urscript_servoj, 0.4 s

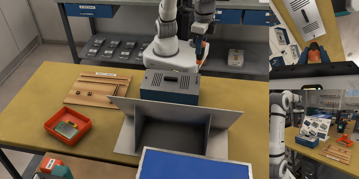R joints -38 15 76 0 88 132, 463 320 1149, 0 0 -100, -100 6 0, 31. Torso joints 399. Camera 1295 542 1712, -62 -40 -67, -49 87 -7
servoj([-0.6717, 0.2671, 1.3302, 0.0003, 1.5384, 2.3038])
rq_move(183)
set_torso([0.399])

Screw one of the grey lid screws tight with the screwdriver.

servoj([-0.6707, 0.2705, 1.3243, 0.0040, 1.5440, 1.3455])
rq_move(255)
